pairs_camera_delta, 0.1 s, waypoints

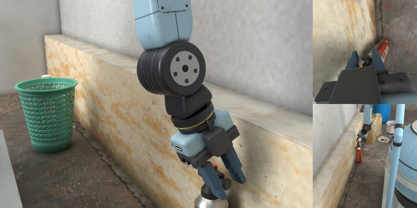R 121 135 601, 45 84 30, -79 53 -31, 34. Camera 557, -1 -96 -28

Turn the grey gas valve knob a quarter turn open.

position x=+2 y=+3 z=+1 rotation rx=+0.6 ry=+0.1 rz=-0.1
